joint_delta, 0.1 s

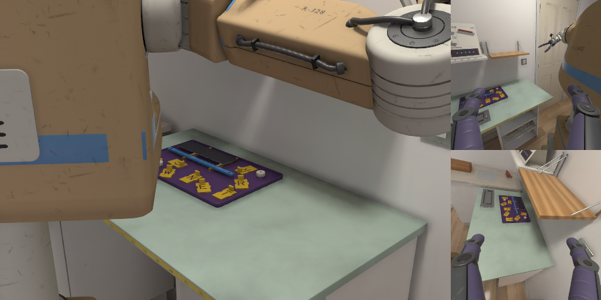R joints 100 147 -71 117 -64 42 140, 175 -553 439, 84 24 -50, 38 -90 22, 126, tips 0 -74 146, 0 74 147. L joints -13 52 38 130 -66 50 151, 248 231 444, 12 -99 -7, -99 -12 2, 126, tips 0 75 146, 0 -74 147. Torso joints 726. Base. Camera -641 -263 614, 93 -5 -37, -6 -100 -1

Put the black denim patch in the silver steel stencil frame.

R499500504502499500504500 L503501503502501501506500
